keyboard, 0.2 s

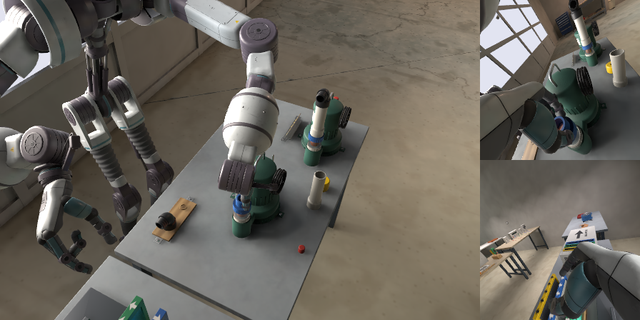R -288 706 447, 70 64 -31, -42 1 -91, 35, tips 21 20 153, 22 96 155, 9 55 93. L 22 955 802, 0 100 0, 0 0 -100, 33, tips 32 -31 153, 35 -84 154, 8 -84 154. Base. Camera 1125, 1 70 72, 100 -1 0

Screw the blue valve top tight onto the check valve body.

L> d1 q4 z4 thumb 0 3 0 index 0 -5 0 middle 0 -3 0
